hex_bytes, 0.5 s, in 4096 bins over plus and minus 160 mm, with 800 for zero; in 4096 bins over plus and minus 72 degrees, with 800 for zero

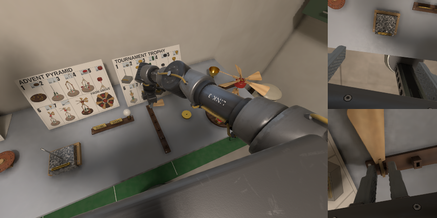R -84 688 525, -4 100 -2, 38 0 -93, 19. L -528 241 204, 0 100 0, 96 0 30, 110. Base. Head -17 54. Camera 1491, 0 81 58, 100 0 0

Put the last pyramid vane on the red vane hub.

8047FE8037FB807801FFF800800800800800800000800800800800800
